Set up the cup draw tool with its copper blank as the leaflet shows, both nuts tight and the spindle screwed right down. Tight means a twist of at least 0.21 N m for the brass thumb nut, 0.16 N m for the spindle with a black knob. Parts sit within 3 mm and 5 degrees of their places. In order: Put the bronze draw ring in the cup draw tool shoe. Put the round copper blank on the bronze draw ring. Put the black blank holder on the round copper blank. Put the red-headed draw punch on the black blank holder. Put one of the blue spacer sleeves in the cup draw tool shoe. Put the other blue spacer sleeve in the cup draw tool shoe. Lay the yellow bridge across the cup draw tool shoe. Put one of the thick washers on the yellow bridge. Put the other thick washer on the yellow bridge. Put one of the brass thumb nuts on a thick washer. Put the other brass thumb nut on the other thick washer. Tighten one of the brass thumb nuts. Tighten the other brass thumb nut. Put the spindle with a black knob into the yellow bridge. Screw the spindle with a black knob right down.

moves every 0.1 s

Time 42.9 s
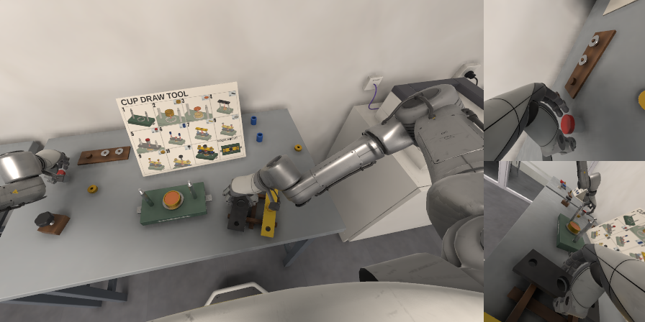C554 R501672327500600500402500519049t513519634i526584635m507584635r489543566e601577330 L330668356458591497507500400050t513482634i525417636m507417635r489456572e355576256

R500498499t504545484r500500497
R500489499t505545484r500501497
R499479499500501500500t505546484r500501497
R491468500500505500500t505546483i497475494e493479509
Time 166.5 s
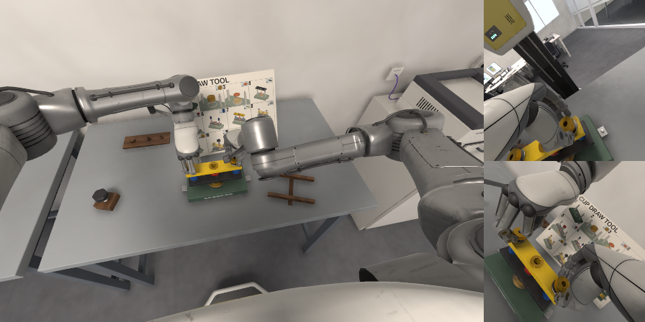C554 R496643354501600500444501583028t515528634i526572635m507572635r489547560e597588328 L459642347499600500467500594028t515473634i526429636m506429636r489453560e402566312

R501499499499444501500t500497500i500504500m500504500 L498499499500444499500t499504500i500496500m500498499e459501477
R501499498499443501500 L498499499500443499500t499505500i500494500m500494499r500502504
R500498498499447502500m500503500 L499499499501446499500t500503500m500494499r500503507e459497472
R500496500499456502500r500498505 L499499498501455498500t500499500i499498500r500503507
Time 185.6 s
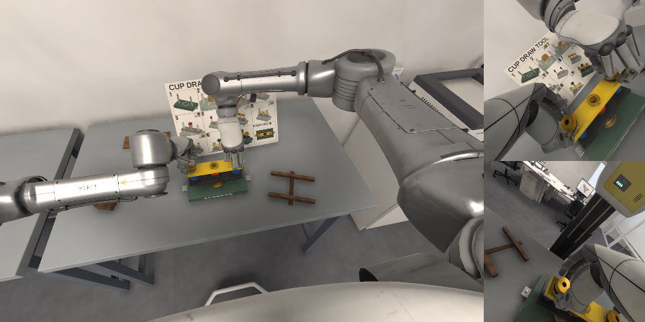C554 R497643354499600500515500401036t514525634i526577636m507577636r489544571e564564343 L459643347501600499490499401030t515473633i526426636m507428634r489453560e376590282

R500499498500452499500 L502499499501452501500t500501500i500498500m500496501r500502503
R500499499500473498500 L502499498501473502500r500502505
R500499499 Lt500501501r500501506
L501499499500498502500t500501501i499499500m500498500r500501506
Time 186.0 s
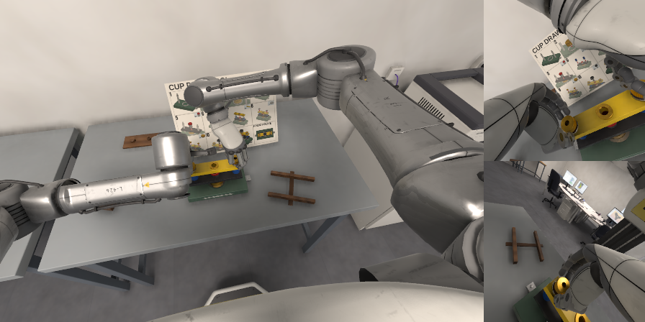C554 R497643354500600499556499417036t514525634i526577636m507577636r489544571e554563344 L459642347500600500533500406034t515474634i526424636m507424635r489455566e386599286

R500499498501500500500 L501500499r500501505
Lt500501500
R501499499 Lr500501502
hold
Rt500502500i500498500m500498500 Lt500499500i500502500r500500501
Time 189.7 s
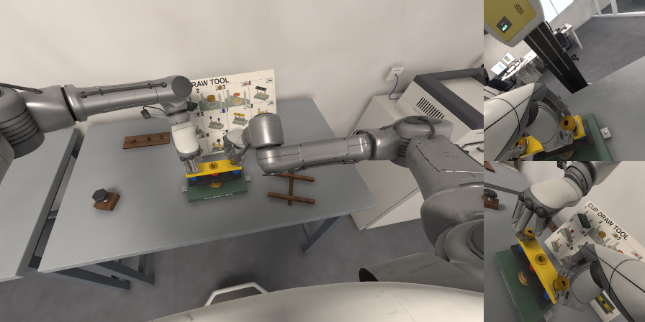C554 R496643354499600499447501585023t515531634i526570636m507571636r489546560e600591324 L459643347502600501471500596024t515471634i525430636m506433635r489453560e398563310

R500500499501558499500t500515496e454537501 L496499498500557502500t499485496i499511497e540498520
R500499499501545499500t500515495 L496499499500545502500t498485496m500507497e530497513
R500499499501523498500t500516495 L496499500500523502500t498484496
R501499499t500516495 Lt498484495
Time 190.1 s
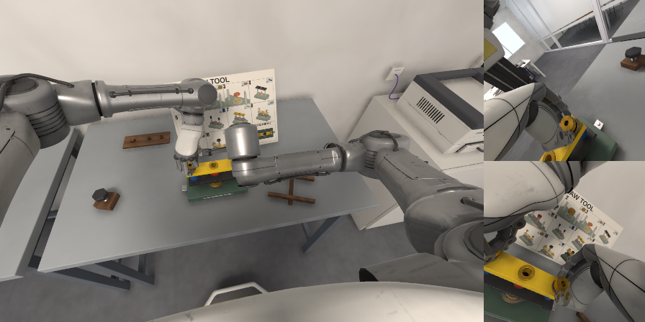C554 R496643354499600500497500600023t515530634i526570636m507570636r489546560e586602325 L460643347502600500522500598024t515471634i526431636m507433635r489453560e410562316

Rt500516496 Lt498484496
Rt500516496 Lt498484496m500506498
R500499499500500500500t500516496 L500499499500500500500t498484496
Rt500516496 Lt498484496
Rt500517496 Lt498484496
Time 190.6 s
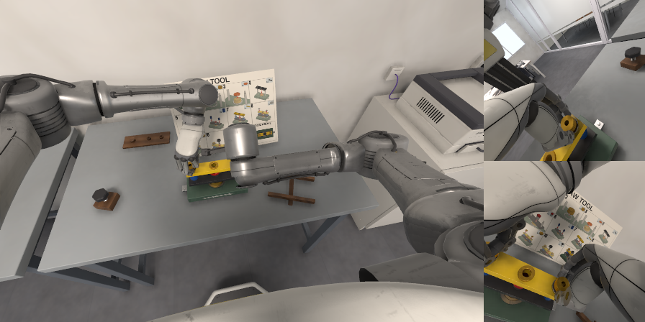C554 R496643354499600500498500600023t515530634i526569636m507570636r489546560e586602325 L460643347502600500522500598023t515471634i526431636m507433635r489453560e410562316

Rt500517496 L499499499t498484496
R500499499500500500500t500517496 L500499499t498484496
Rt500517495 Lt498484496
Rt500517495 Lt498484496
Rt500517495m500491497 Lt498484496
R500499499500500500500t500517495 Lt498484496
Rt500517495 Lt498484496
Rt500517495 Lt497484496
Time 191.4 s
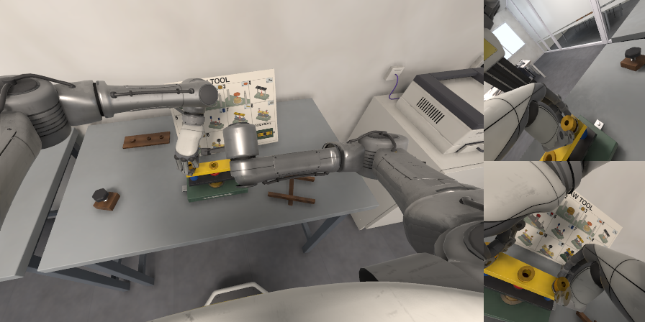C554 R496643354499600499498501600023t515530634i526569636m507570636r489546560e585602325 L460643347502600500522500598023t515471634i526430636m507433635r489453560e410562316

Rt500517495 Lt497484496
Rt500514496i499492497m499493497 Lt498488496i499508497m500505498
R501499499501496500500t500505499i499497499m500497499 L498499499500497501500t499495499i499503499m500502499
R502499499501490499500t500499500i500501500m501500500 L496499500500492501500t500501500i500499500m500499500
R502499499500475499500m500501500 L496498500501476501500
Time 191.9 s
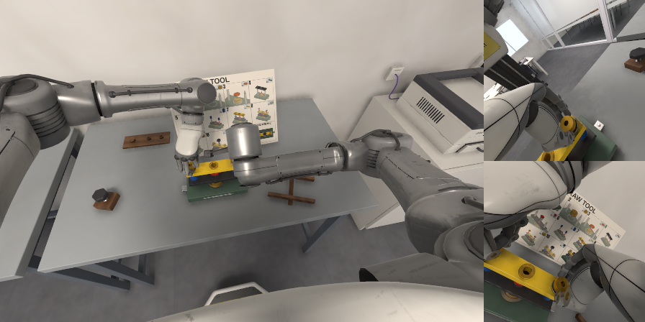C554 R496643354500600500488500599026t515528634i526571636m508570636r489546560e587601325 L459643347501600500513500599027t515473634i526429636m507431636r489453560e409562315

R501499499500459499500m500501500e537470501 L497499500500460501500i500499500e478502491
R500499498500450500500t500499500i499500500m500502500 L498499499500450500500t500501500i500499500m500500499
R500499498499448501500t500498500i500502500m500503500 L498499499500448499500t500502500i500497500m500499499e465502483
R499499498499447502500t499495500i499506499m500506500r500499503 L498499499500448499500t499505500i500494500m500495499r500501503
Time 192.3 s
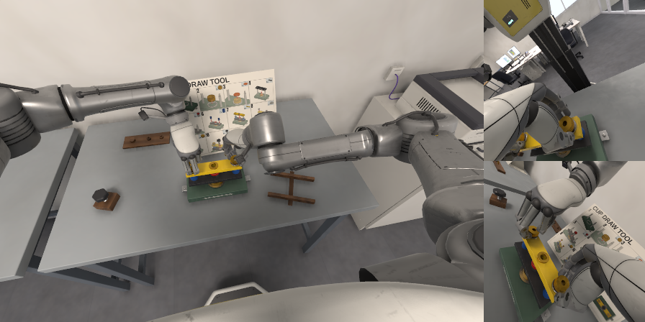C554 R497643354502600500427501568031t515527634i526574636m507573636r489546560e601588325 L459643347499600500446499584031t515474634i526427636m507428635r489453560e397563310

R500498498499448502500t500497500r500498506 L499498499501448499500t499503500i500495500m500494499r500501505e461497477
R500498498499451501500t500499500r500498508 L499499498500451499500t500501500i500498500m500494500r500501506
R500497500499456501500i500499500r500499506 L499499498500455498500t500499500m500498500r500501506e468491478
R500497501499459501500m499500499r500499505 L499499499501459498500m500501500r500502505
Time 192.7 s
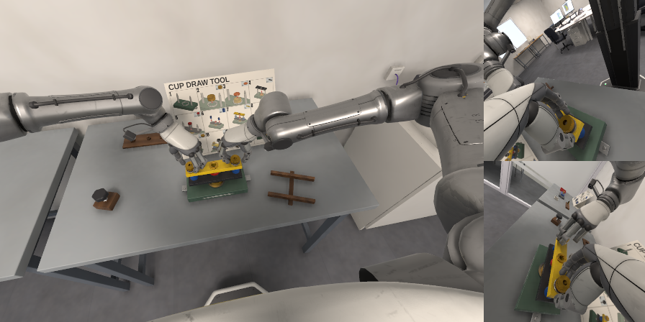C554 R497643354501600501400501506037t514525634i525577635m507577636r489544569e603565332 L459642347499600500405499531038t514476634i526423636m507422635r489455568e383559301

R500497501499461501500 L499499499501460499500r500502504
R499496500499462501500e476494511 L500498498501461500500e483478487
R499497497499465500500e480515507 L500499498501464499500e490474493
R500498496498467500500 L501498498501468499500i499500500
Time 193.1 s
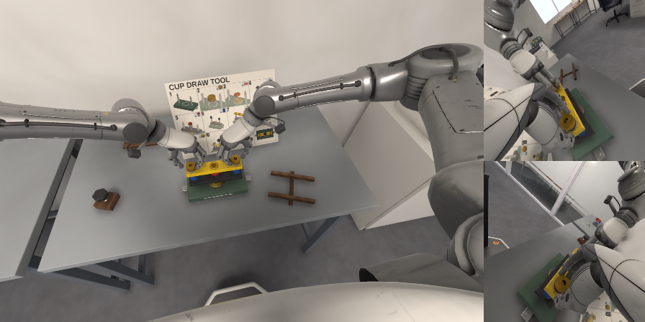C554 R497643354500600501411501455036t514525634i525576635m506577635r489543571e594559337 L458643348498600500402498478037t514476634i526423636m507423635r489457571e376550295

R499498498499469500500 L502499496501470499500
R498499499499467500500 L502499496501468499500
R498499498499459499500 L501501496501460499500
R498499498500452499500e452508511 L499500498501452499500
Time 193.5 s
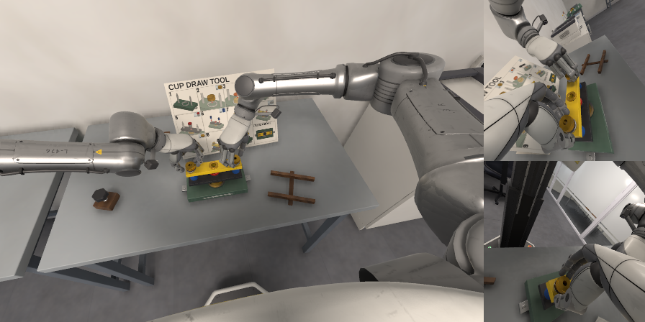C554 R497643354500600500439500421036t514525634i525576635m506577635r489543571e583564340 L459643347498600498420498440037t514476634i525423636m507423635r489457571e369561288

R498498498500449500500 L500499499502448499500
R500499498500448499500e447501508 L501499500502448500500e514551497
R501499498500448499500e448493507 L502500499502448500500
R500499499500448499500 L503499499501448501500
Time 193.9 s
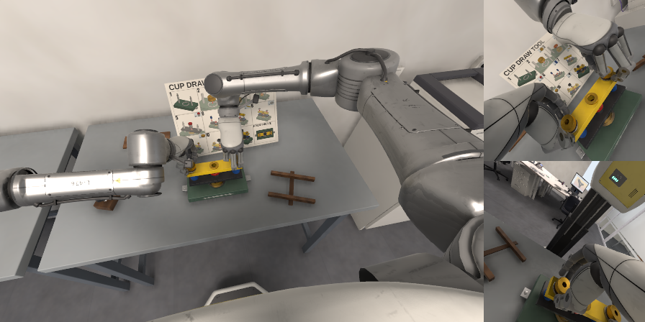C554 R497643354499600500508500400036t514525634i525576635m506577635r489543571e565564343 L459643347501600499482499402037t514476634i525423636m507423635r489457571e373583284

R500498499500448499500e457495502 L502499499501448501500e540535521
R500498498500454498500 L502499499501454502500
R500498498500472498500 L502499498501473502500
L502499498500490502500
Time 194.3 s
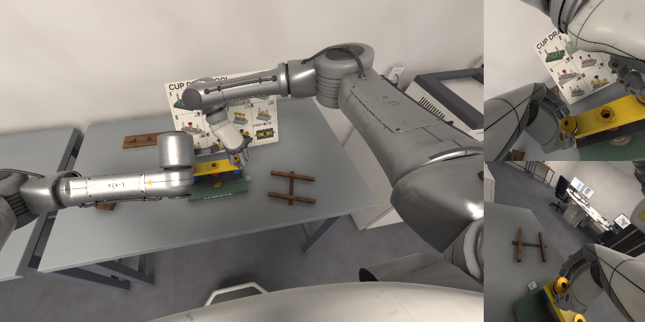C554 R497643354500600499564499423036t514525634i525576635m506577635r489543571e553562344 L459643347501600500542500409037t514476634i525423636m507423635r489457571e386595290

hold
R500500499501500500500
hold
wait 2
Rt500501500 Li500501500
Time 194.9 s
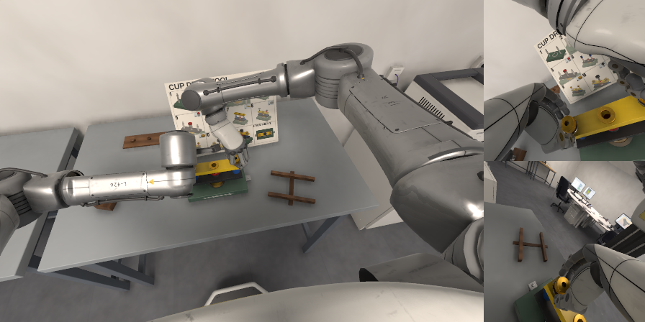C554 R497643354500600500564500423036t514525634i525576635m506577635r489543571e553562344 L459643347500600500543500410037t514476634i525423636m507423635r489457571e387595291

Rt501504500i500496500m500497500 Lt501496500i500505500m500503500
Rt501505500m500496500 Lt501495500i500506500m500504500
Rt501505500i500495500m500496500 Li500506499m500504500
Rt500499500i500495500m500496500 Lt500501500i500506500m500504501
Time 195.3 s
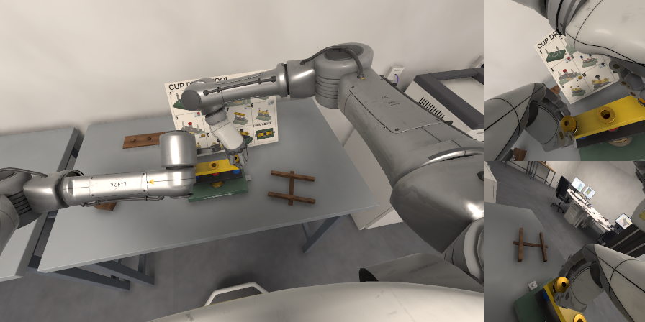C554 R497643354500600500564500423029t515528634i525572635m506573635r489543571e553562344 L459643347500600500543500410029t515473634i525428636m507427635r489457571e387595291

Rt500499500i500495500m500496500 Li500501500m500504501
Ri501500500m500496500 Lm500505500
Rt501507499i500498499m500499499 Lm500506499
R501499499t501514497i499495498m500497498r500501498 Lm500506500
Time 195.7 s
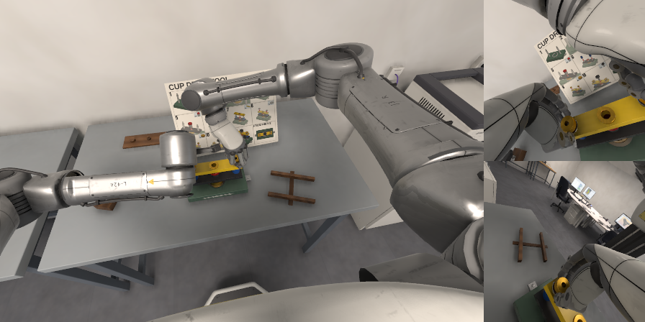C554 R497643354500600500564500423027t515527634i526570635m506571635r489543571e553562344 L459642347500600500543500410028t515474634i526429636m507432636r489457571e387595291

Rt501516496i499494498m500495498r500500497 Lt500494499i500504499m500502499
Rt501512497i499495499r500500497 Lt501488497i499507498m500504497r500500497
Rt501512497r500500497 Lt501482496i499509498m500507496
Rt501512497i499494498r500500497 L501499498500501500500t501486497i499507498m500506497r500500497
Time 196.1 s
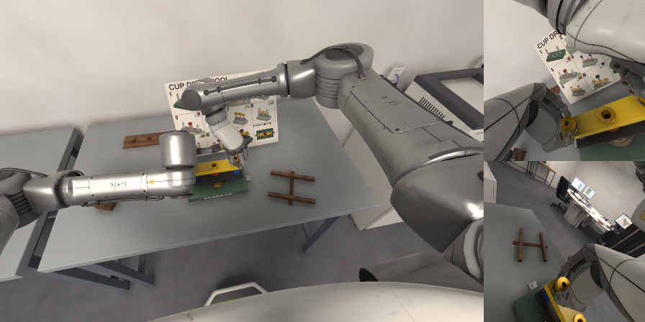C554 R497643354500600500564500423025t515529634i526569635m506571635r489544567e553562344 L459643347500600500543500410025t515472634i526430635m507433635r489457569e387595291

R501499498500515500500t501513497r500500497 L501499499500515500500t500489498m500505498r500500497
R501499498500535500500t501514497m500494498r500501497 L501499499500535500500t500490498r500500497e471476488
R501499498500548500500t501514497i499494499r500501497e527503499 L501499499500548499500t500489497r500500497
R501499499500551501500t501515496i499493499m500494498r500501497 L501499498500551499500t501487497i499508498m499506498r500499497
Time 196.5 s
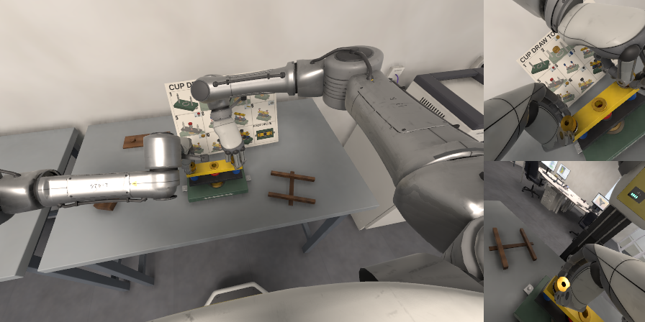C554 R497643354501600500527500404024t515529634i526569635m506570635r489544563e559563343 L459643347499600499503499400024t515472634i526430635m507433635r489457565e378587287

R502499499500552501500t501517495i498492498m500493497e540502497 L501499498500552499500t501485496m499507497r500499497
R502499499500552501500t501517495r500501498 L501499497500552499500t501485496i499510497r500499497
R502499499500552501500t501516495e545498493 L501499497499553499500t500486496m500508497r500499498e489445507
R502499499500552501500t500516496r500502499 L501500496499552499500t500486497i498511497
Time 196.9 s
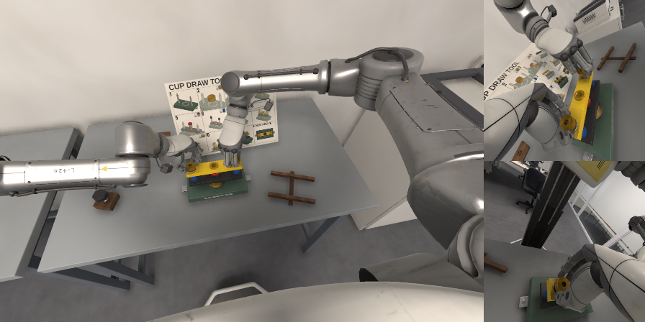C554 R497643354501600500463501407024t515530634i526570635m507571635r489545561e577562341 L459643347498600500441499419023t515470633i526429636m506432635r489455562e369569285

R502499499500545502500t500516496e538492491 L501499497499545498500t500487497r500498499
R502499499500535502500t500515496 L500499497499534499500t500487497
R501499499501528501500t500515496e514497496 L498499498499527500500t500486496e526456526
R501499499501527500500t500515495i499490497e517491495 L498499497499526501500t500486496e514492514
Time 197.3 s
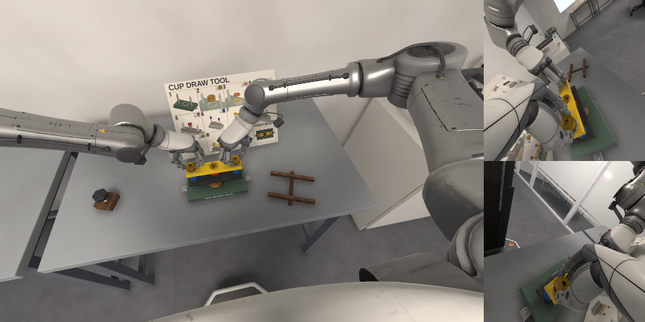C554 R496643354501600499415500447024t515531634i526570635m507571635r489547560e589559338 L459643347500600501404500471023t515470634i526429636m506433635r489453560e376545295

R501499499501530500500t500515495e513481496 L499499497499529501500t500487497e505524507
R501500500501532500500t500514496m500491497 L499499496499533500500t499488497i499512497
R501500499501533501500t500514496e518498493 L499499496499535500500t499488497e507521505
R501499498501535501500t500514496e525526487 L499499496499536500500t499488496e519520515
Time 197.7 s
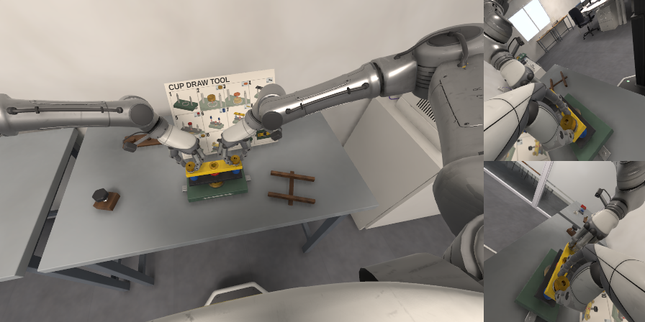C554 R497643354501600499401501484023t515531634i527570635m507571635r489547560e596553336 L459643348500600502400500509024t515469634i526428636m506432636r489453560e379554298

R501499498501537501500t500514496 L499499496498538501500t499488496i498513496e524518518
R501500498501540500500t500514496 L499499496498540501500t499488496e530516521
R500500498501545500500t500514496 L498499496499545501500t499487497e536511524
R500499499502550500500t499514496 L497499497500549501500t499486497i498511497e541509525
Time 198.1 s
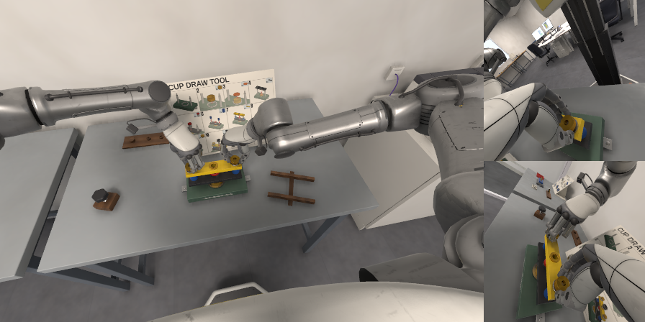C554 R496643353500600498411501546023t515531634i527570635m507571635r489547560e604573329 L459643347501600501426500567024t515471634i526430636m506433635r489453560e389559305

R500499499502552500500t500514496 L497499497500552502500t499486497
R500500499502552499500t499514496 L496499498499552502500t499486496e544500522
R500499499501552499500t500514496 L496499498499552502500t499486496m500507497e542494520
R500499499501548499500t500514496 L496499499500547502500t499485496e536494516
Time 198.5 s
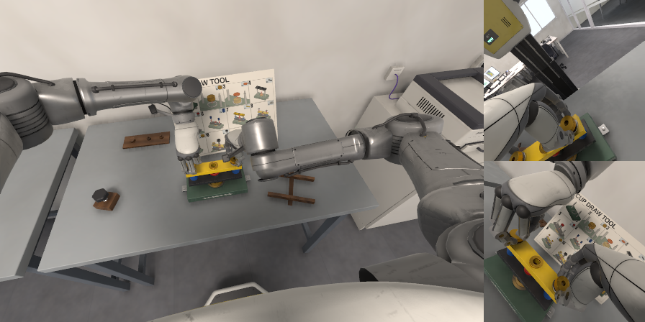C554 R496643354499600499466501594023t515531634i527570635m507571635r489547560e595592327 L460643347502600501490500600024t515471634i525430636m506433635r489453560e405559314

R500499499501529498500t500514496 L496499499500530502500t499485496
R500499499501510498500t500515496m499493498 Lt499485496
Rt500515496 Lt498485496
Rt500515496 Lt498485496
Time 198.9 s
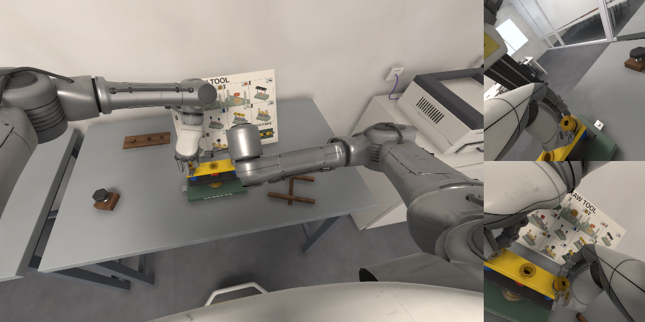C554 R496643354499600500492500600023t515530634i527570635m506570635r489547560e588597327 L460643347501600500516500599024t515471634i525430636m506433635r489453560e410559316

Rt500515496 Lt498485496e501505500
Rt500515496 Lt498485496e497519497
Rt500515496 Lt498485496e494533493
Rt500515496 Lt498485496m501506498e494540490
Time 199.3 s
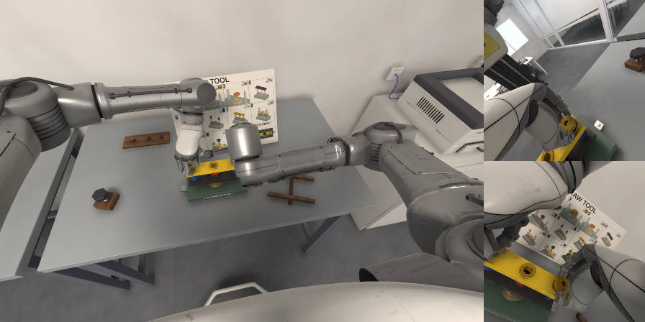C554 R496643354499600500492500600023t515530634i527570635m506570635r489547560e588597327 L460643347501600500516500599024t515471634i525430636m506433635r489453560e409565315

Rt500515496 Lt498485496e498540490
Rt500515496 Lt498485496e502541489
Rt500515496 Lt498485496e504535490
Rt500515496 Lt497485496
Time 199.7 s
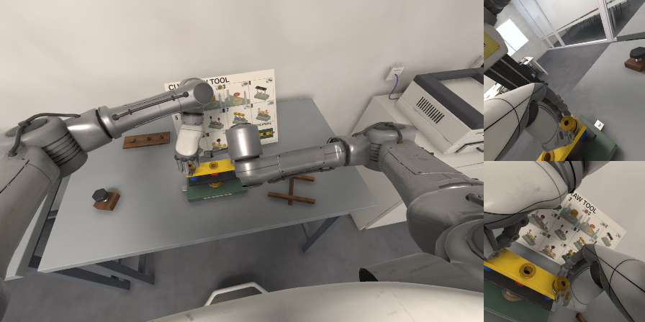C554 R496643354499600500492500600023t515530634i527570635m506570635r489547560e588597327 L460643347501600500516500599024t515471634i525430636m507433635r489453560e408581310

Rt500515496 Lt497485496
Rt499515496 Lt497485496
Rt499515496 Lt497485496
Rt499515496 Lt497485496
Rt499515496e500504498 Lt497485496
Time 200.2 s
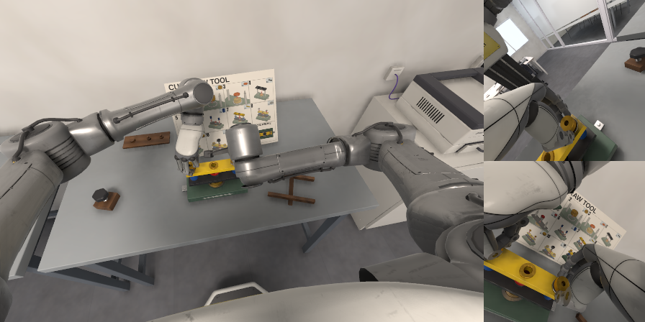C554 R496643354500600500492500600023t515530634i527570635m506570635r489547560e588597327 L460643347501600500516500599024t515471634i525430636m507433635r489453560e408582310

Rt499515496e498517490 Lt497485496
Rt499515496e496528483 Lt497485496i499510497
Rt499515496e494533479 Lt497485496
Rt499515496i497490497e493530480 Lt497485496
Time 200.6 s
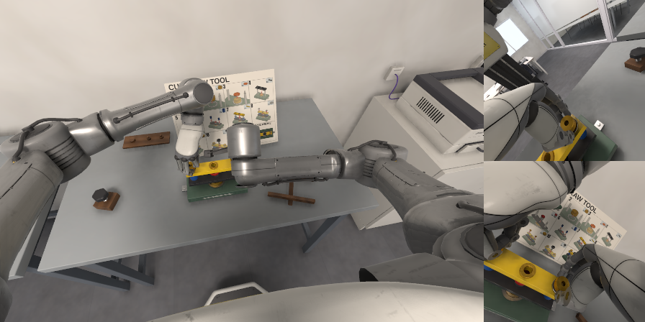C554 R496643354499600499491500600023t515530634i527570635m506570635r489547560e586607321 L460643347501600500516500599024t515471634i526430636m507433635r489453560e408582310

Rt499515496 Lt497485496
Rt499515496 Lt497485496
Rt499515496 Lt497485496
Rt499515496 Lt497485496
Rt499515496 Lt497485496
R500499499500500500500t499515496m501494498 L500499499500500500500t496485496
Rt499515496 Lt496485496
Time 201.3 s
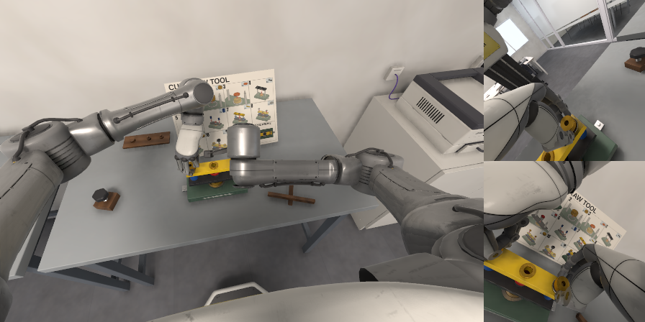C554 R496643354499600500492500600023t515530634i526570635m506570635r489547560e585612318 L460643347501600500516500599024t515471634i526430636m507433635r489453560e409582310

Rt499515496 L499499499t496485496
Rt499515496 Lt496485496
R500499499500500500500t499515496 L500499499500500500500t496485496
Rt499515496 Lt496485496
Rt499515496 Lt496485496
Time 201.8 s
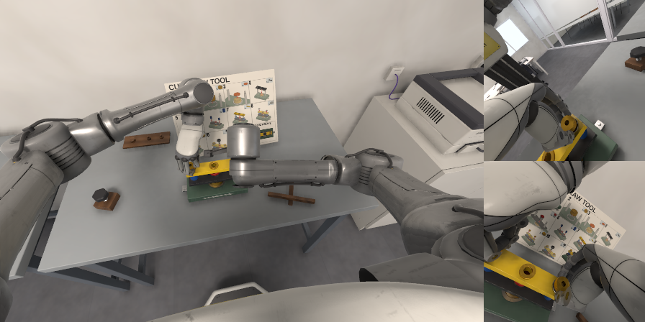C554 R496643354499600500493500600024t515530634i526570635m507570635r489547560e585612318 L460643347502600500517500599024t515471634i526430636m507433635r489453560e409583310

Rt499516496 Lt496485496m500505498
Rt499514496i498491497m500495498 Lt496487496i498509497
R501499499500497500500t499506499i499496499m500498499 L498499499500498501500t498494499i499504499m500502500
R501499499500493499500t500499500i500501500m500501500 L496499500500494501500t500501500i501500500m499500500e498493502
R501499499500479499500 L496499500500480501500i500499500m500499500e489480502
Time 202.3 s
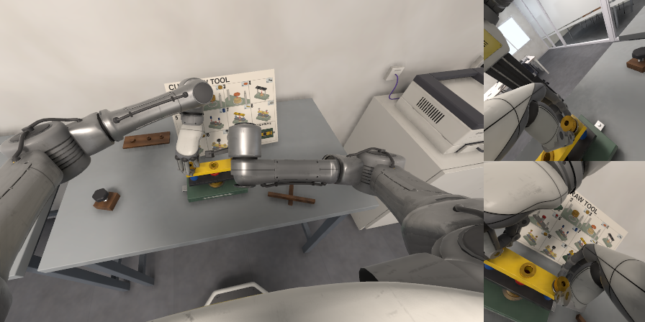C554 R496643354500600500488500599025t515529634i526571635m507571635r489547560e586611318 L460643347501600500513500599026t515472634i526430636m507432636r489453560e408582310

R501499500500461500500 L496499500500462501500i500499500e477470499
R501499499500450501500t500499500i499500500m500501500 L497499500500450500500t500500499i500499500m501500500e469479492
R500499498500447501500t500498500i500501500m500502500 L498499499500447499500t500502500i500498500m500500499
R500498498500446501500t499496500i500503500m500504500 L498499499501446499500t499505500i500494500m500497499r500501502
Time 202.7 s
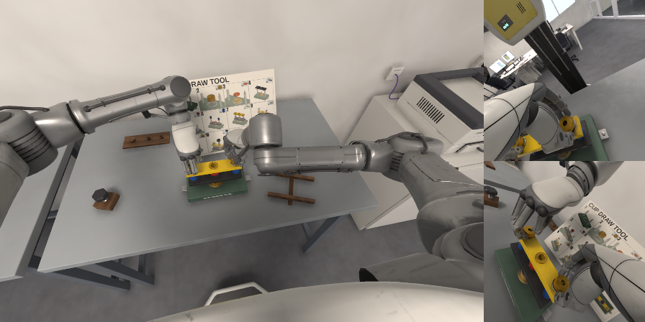C554 R496644354502600500431501573029t515528634i526574636m507573635r489547560e601597320 L459643347499600500452499588030t515473634i526428636m507428637r489453560e396574307

R499497499499447502500i500503499m500504500 L498499499501446499500t499504500i500495500m500494498r500502505
R500497499499448502500t500498500 L498498499501448498500t500501501m500494499r500501506
R500497500499451501500i500501500r500499502 L499499498500451498500t500499500r500501506
R501497501499452501500r500497506 L499499498500452498500m499500500r500501505
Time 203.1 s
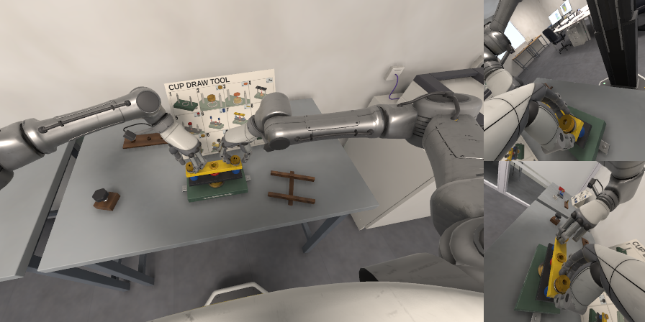C554 R497644354502600501400502506036t514525634i526577635m507576635r489547560e604575329 L459643347498600500405499532038t514476634i526423636m507422635r489455567e380576294

R500497501499453501500r500497507 L499500498501451499500t500499500r500502504
R499497499499451501500r500498507 L499499498501450499500m500502500
R498496498498449500500 L501499497501449499500e484523470
R498497498498447500500 L502499497502449499500i499501500r500500501
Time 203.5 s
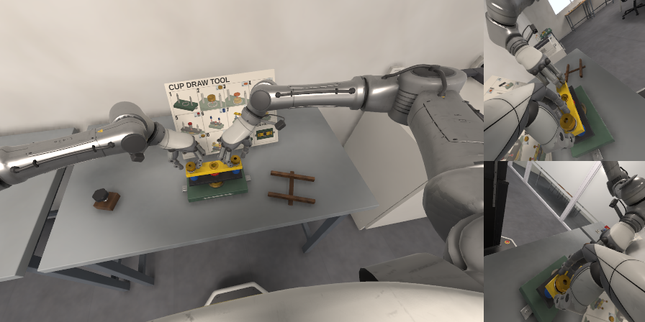C554 R497643354500600501420501441036t514524634i526577635m507577635r489543569e591568336 L458643347498600499408498462037t514475634i526423636m507423635r489457571e370580282

R498498499499446500500 L502499498502447499500
R499498499499447500500 L501499498502447499500
R499498499499447499500r500500501 L501499498502447500500
R500498498500447499500e448497508 L502499499501447500500
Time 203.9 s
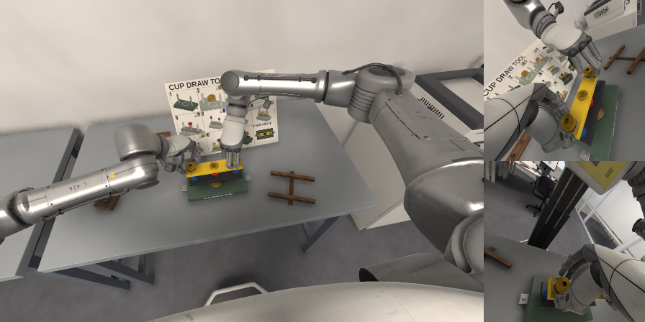C554 R497643354499600500483500401036t514524634i526577635m507577635r489543570e572571341 L458643347500600499459499409036t514475634i525424636m507424635r489457571e375600274

R500498499501447499500r500500501 L502499499501447501500e542540510
R500498499501454499500r500500501 L502499499501454501500e538526515
R500499499500474498500 L502499498501474501500
hold
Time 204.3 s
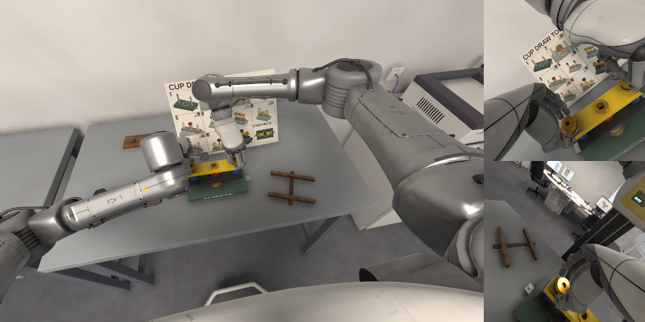C554 R497643354499600500542500409036t514524634i526577635m507577635r489543571e558569343 L459643347501600500518500402036t514475634i525424636m507424635r489457571e388612277

L501500499500499502500
hold
hold
Rt500503500i499497500m500498500 Lt501497500i500504500m500502501
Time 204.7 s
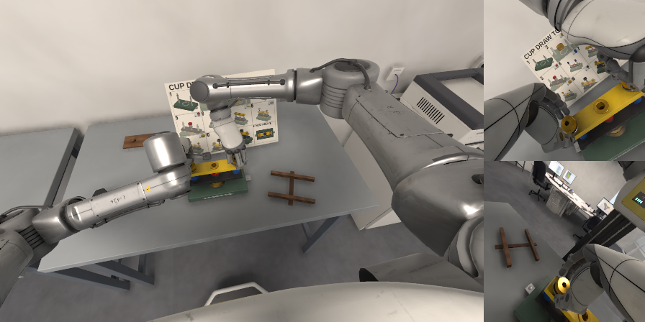C554 R497643354500600500543500410036t514524634i526577635m507577635r489543571e558569343 L459643347500600500519500402036t514475634i525424636m507424635r489457571e389612278

Rt501505500i499495500m500495500 Lt501495500i500506500m500504501
Ri500495500 Lt501495500i500506500m500505500
Rt501504500i500495500m500495500 Lt500499500i500506500m500506500
Rt500499500i500495500m500498500 Lt500501500i500501500m500506500
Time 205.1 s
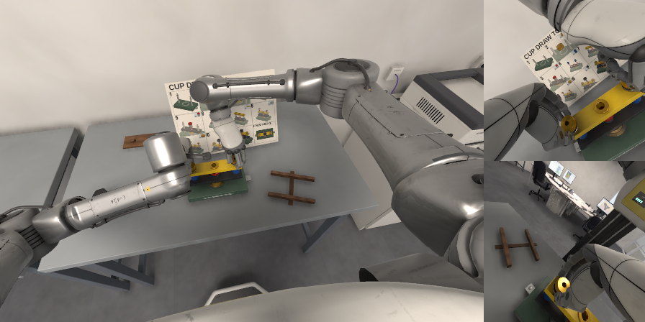C554 R497643354500600500543500410027t515528634i526571635m507572635r489543571e558569343 L459643347500600500519500402028t515472635i526429636m507429636r489457571e389612278

Ri500495500m500501500 Lm500506500
Rt501513497i499494499m500494498r500500499 Lm500506499
Rt503529491i498488496m499486495r500500497 Lt501485497i499510498m500507497r500500499
Rt503529491i498487495m499486495 Lt503468489i498518494m499514493r500500497
